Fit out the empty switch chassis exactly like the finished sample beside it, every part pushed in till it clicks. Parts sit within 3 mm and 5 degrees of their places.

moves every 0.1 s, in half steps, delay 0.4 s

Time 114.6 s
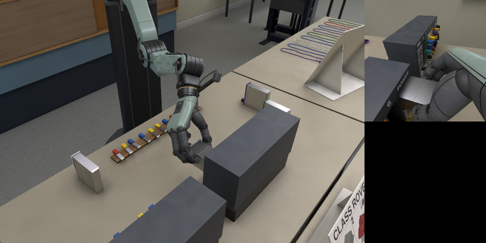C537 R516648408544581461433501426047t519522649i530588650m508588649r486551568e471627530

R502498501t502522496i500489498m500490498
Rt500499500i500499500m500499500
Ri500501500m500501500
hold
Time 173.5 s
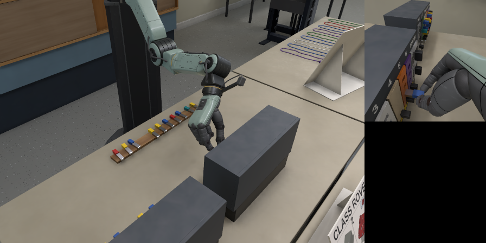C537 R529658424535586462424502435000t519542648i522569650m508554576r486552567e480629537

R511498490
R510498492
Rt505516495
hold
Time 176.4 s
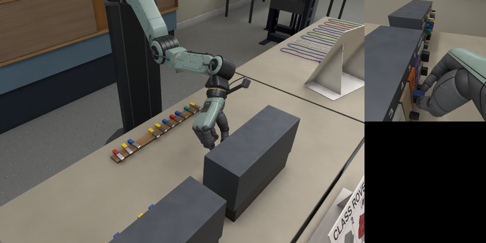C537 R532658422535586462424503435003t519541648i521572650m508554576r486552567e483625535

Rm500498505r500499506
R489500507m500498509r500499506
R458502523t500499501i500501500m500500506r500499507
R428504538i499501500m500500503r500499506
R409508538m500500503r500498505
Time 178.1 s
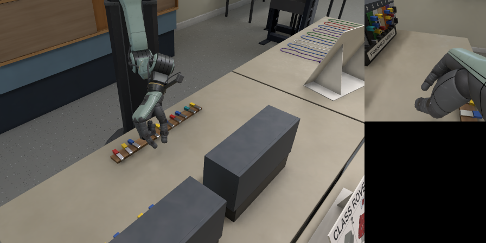C537 R479664439534586461423501436008t520537649i521576650m508552589r486548580e453649558

R403524528501502503500
R414524525
R434520521
R463510510
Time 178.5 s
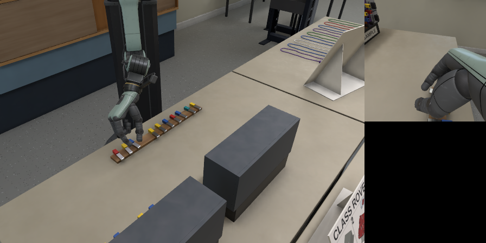C537 R457668446533586461423501436008t520537649i521576650m508552589r486548580e444654569

hold
hold
R503500499500502500500
hold
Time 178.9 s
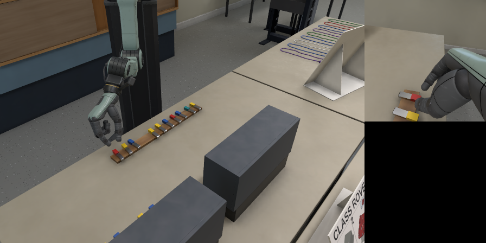C537 R438673451532587461423500437008t520537649i521576650m508552589r486548580e440655576

R502502497
R507510488500502500500
R512520484
R513528487500502500500
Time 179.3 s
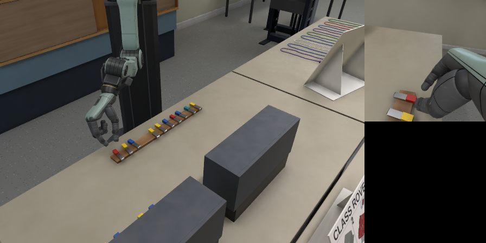C537 R437674452532587461422500437008t520537649i521576650m508552589r486548580e439656577

R509528489
R504524493
R502520497
hold
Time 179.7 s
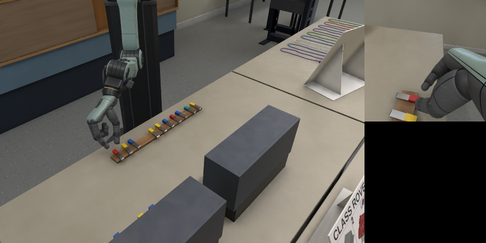C537 R438676449531587461422500438008t520537649i521576650m508552589r486548580e440655575

hold
hold
Rt499503500i500498500
Rt500506500i501495500
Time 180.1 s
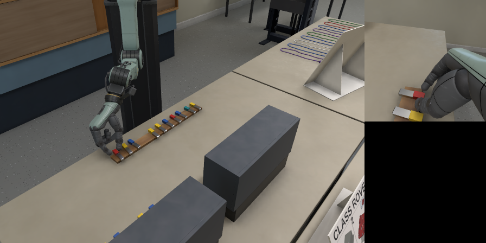C537 R440681448531586460421500439008t519537649i521576650m508552589r486548580e440655575

hold
Rt500506499i501495500
R500506500t500506499i500495500
Rt500506498i500495498r500500499
Rt501513496i502489496m500500497r500500497
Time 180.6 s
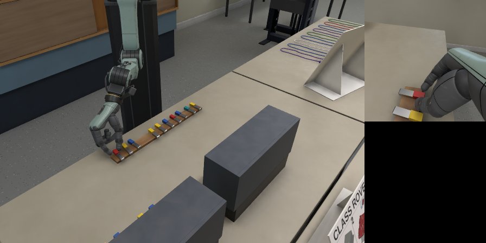C537 R440681448531586460421500438005t520538649i521574650m508552589r486548580e440655575

Rt502519493i503483493m500500496r500500496
R500502500r500500496
R500492500m500500496r500500497
R503478499m500500496r500500497
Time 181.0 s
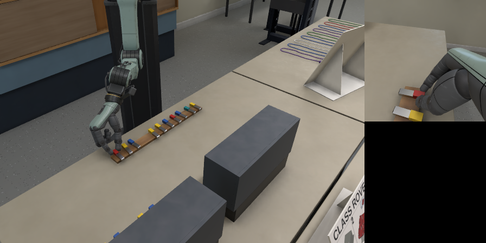C537 R440681448531586460421500438001t520541649i521570651m508552589r486548580e440655575

R507462500m500500496r500501497
R522454499m500500496r500501497
R555462498m500500496r500501497
R585472495500498500500
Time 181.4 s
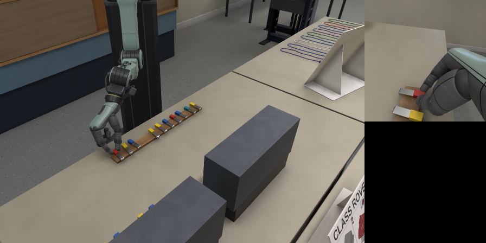C537 R440680448531587461421500439000t520543648i521570650m508552585r486548575e440655575

R598480496i503483494m500501497r500501497
R600482497500498500500
R600482497
R601482496500496500500t502517495m500501499r500501499
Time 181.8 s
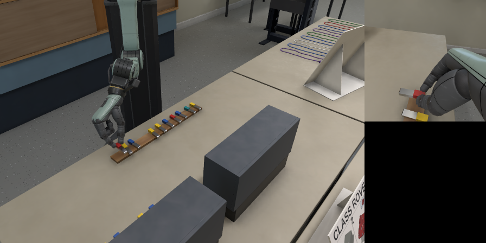C537 R446672448531586460421500439000t520543648i521570650m508553579r486550571e441655572

R601482496
R601482496
R600482497499498497500
R600482497499496497500
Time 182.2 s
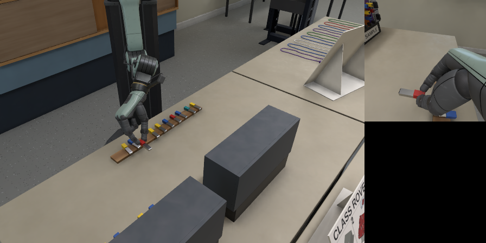C537 R467668447531586460422499438000t520543648i522570650m508554577r486550568e448653568

R600480497
R600480497
R600482497500498500500
R598482496500496500500
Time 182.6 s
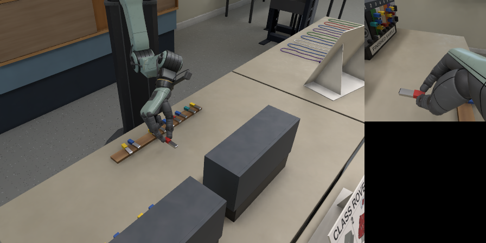C537 R490664446532586461422499437000t520543649i522570650m508555576r486551567e456650562

R592482495
R581486493
R562490486
R542494481
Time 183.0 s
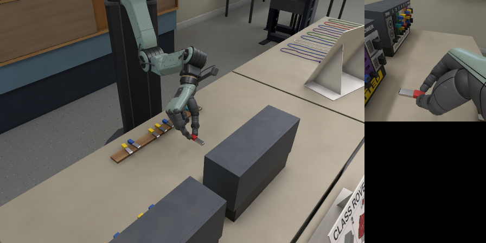C537 R512660446532586461423499436000t520543649i522570650m508555576r486551567e468645556

R527498479
R517500484
R507500492
hold
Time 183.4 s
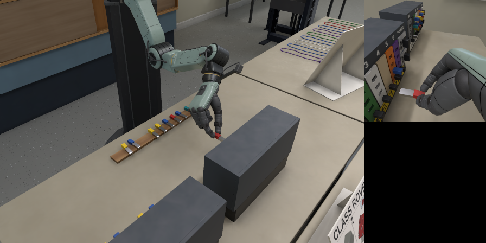C537 R530657444532586461424499435000t520543649i522570650m508555576r486551567e478638550

R500498500
hold
hold
R507502500501498498500
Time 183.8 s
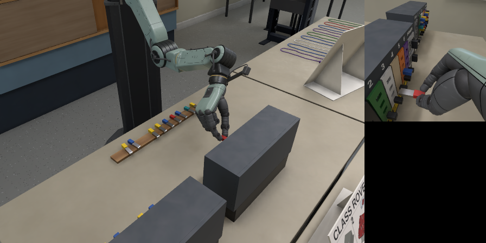C537 R534657440533586461424500435000t520543649i522570650m508555576r486551567e481635547

R513502498502498497500
R513502498502500497500
R510500499502500497500
R508500498
R506500494
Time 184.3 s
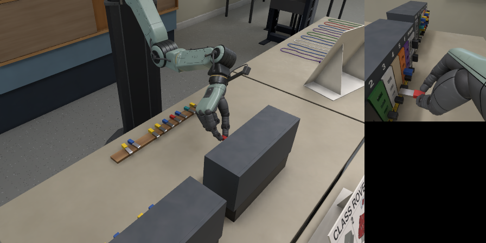C537 R535657440534586462425500434000t520543649i522570650m508555576r486551567e481635547

R506500494
R505500496
R504500498
hold
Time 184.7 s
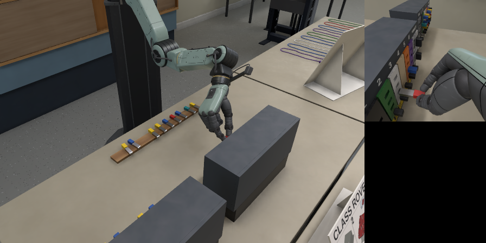C537 R537657440536586463425503434000t520543649i522570650m508555576r486551567e483633546

hold
hold
R506500494
R513500489
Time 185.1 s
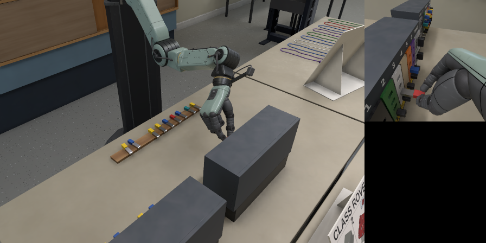C537 R538657439536586463425503434000t520543649i522570650m508555576r486551567e483633545

R515498486
R515500486
R518498485
R518500485
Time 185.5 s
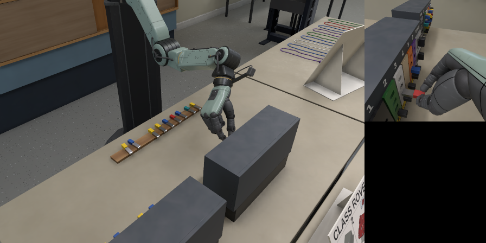C537 R539657438536586463425503434000t520543649i522570650m508555576r486551567e484632545

R517500487
R513500489
R511500490
R510500492
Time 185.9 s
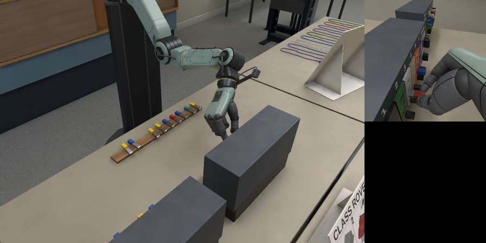C537 R542657435535586463425503434000t518543648i521570650m508555576r486551567e486629542

hold
hold
hold
R501502498500500500500t506516495
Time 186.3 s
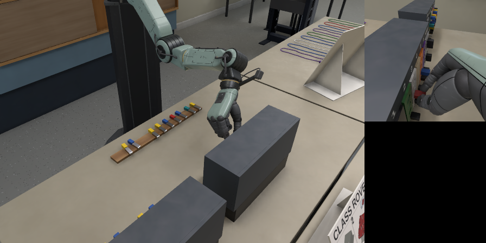C537 R544657434535586463425503434000t518544648i521570650m508555576r486551567e488626541

hold
hold
hold
R501500498
hold
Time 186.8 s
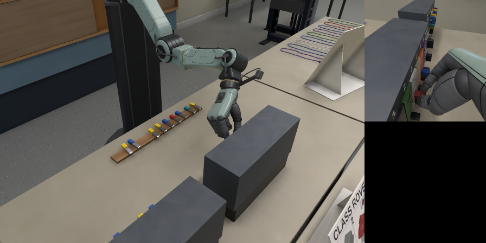C537 R544657434535586463425503434000t518543648i522570650m508555576r486551567e488626540

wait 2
Rt504512497i502487496
Rt501503499i500496499
Rt500499500i500501500
R501502498
Ri500501500
Rt501499500
Rt501497500i500503500
Rt501496500i500504500
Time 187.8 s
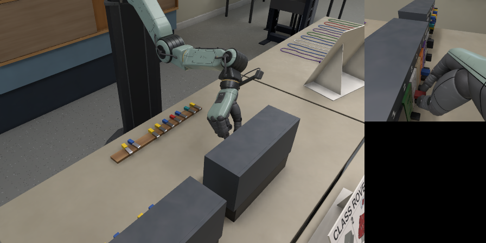C537 R544657434535586463425503434002t518542649i521572650m508555576r486551567e488626540

Rm500500501r500500501
Rt500498500i499501500m500501504r500498506
R496500507m500498508r500499506
R478500529500498500500m500498509r500499507
R463502550t501500500r500499506
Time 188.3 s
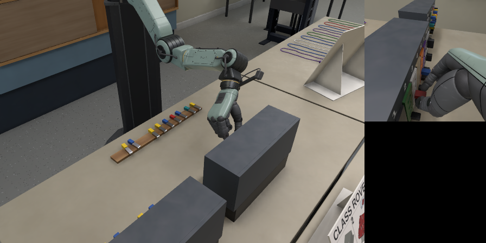C537 R544658434535586463425503434006t519539649i521575650m508555576r486551567e488626540

R459506568498498499500r500499505
R464510583499496502500m499500503r500499503
R466514591
R467514592500496500500m500500502
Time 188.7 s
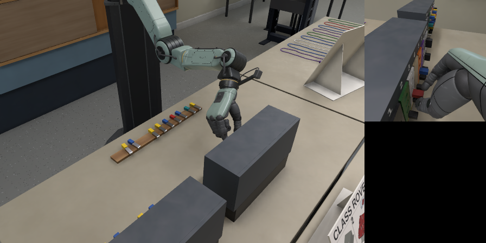C537 R542658436535586464425503434008t519537649i521576650m508553584r486550574e486629543

R466514591500496500500m500500502
R465514593502496501500
R465514593501496503500
R466514591501496503500
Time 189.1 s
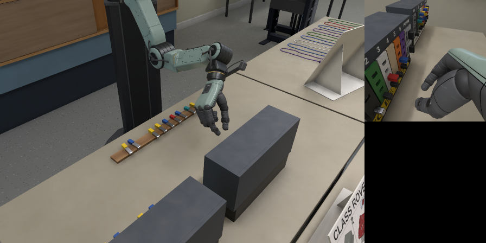C537 R534659453536586463426502432008t520537649i521576650m508552588r486548579e477641556

R467514590502496501500
R466516591502496501500
R466516591500496500500
R466518591500496500500
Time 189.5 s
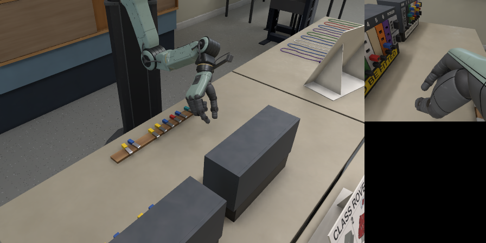C537 R526662474537586464429501430008t520537649i521576650m508552590r486548579e466650571

R466520591502496501500
R467522592502496501500
R466522591502494501500
R467524590
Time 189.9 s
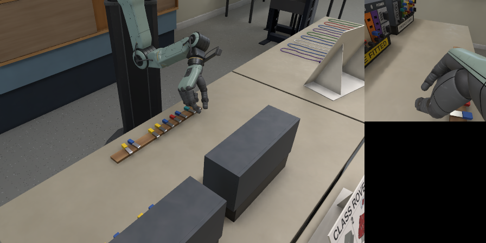C537 R518665493537586465431501428008t520537649i521576650m508552590r486548579e453656584

R469524582502496501500
R473520572501496503500
R484514546
R494506517
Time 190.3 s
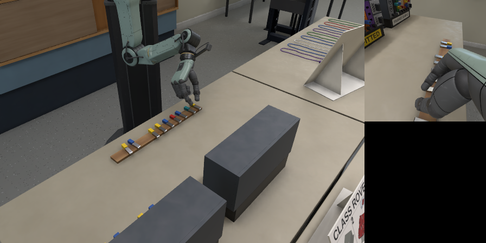C537 R511669514538586466433500426008t520537649i521576650m508552590r486548579e438657596

hold
R500502500
hold
hold
